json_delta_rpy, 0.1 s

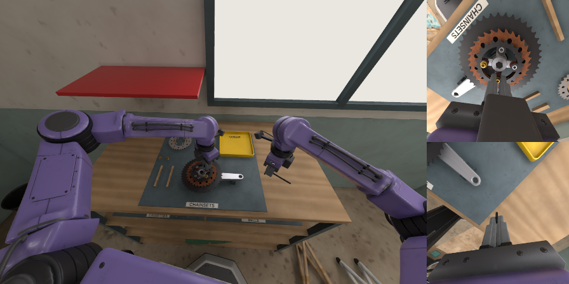R 470 -129 124, 0 0 -100, 89 -45 0, 4. L 470 122 86, 0 0 -100, 63 77 0, 9. Base. Head 13 46. Camera 129 18 598, 68 15 -72, 22 -98 0

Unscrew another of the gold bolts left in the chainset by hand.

{"right": {"grip": 0.00}, "left": {"rotation": {"roll": 0.0, "pitch": 0.0, "yaw": 12.8}, "grip": 0.00}}
